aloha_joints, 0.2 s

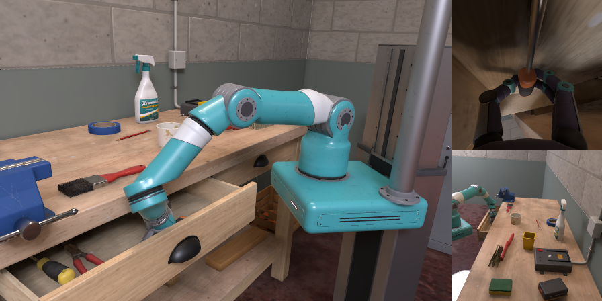R joints -22 75 61 -55 87 45, 478 52 738, -19 -59 -78, 87 -47 14, 16, tips 0 -15 121, 10 15 123, -10 15 123. Torso joints 529. Camera 478 843 1214, -16 -94 -30, -99 16 4
[-0.383, 1.316, 1.072, -0.964, 1.512, 0.778, 0.15, 0.000, -0.015, 0.121, 0.010, 0.015, 0.123, -0.010, 0.015, 0.123, 0.529]

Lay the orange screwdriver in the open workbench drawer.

[-0.383, 1.316, 1.072, -0.963, 1.512, 0.778, 0.02, 0.000, -0.009, 0.119, 0.010, 0.010, 0.121, -0.010, 0.010, 0.121, 0.529]
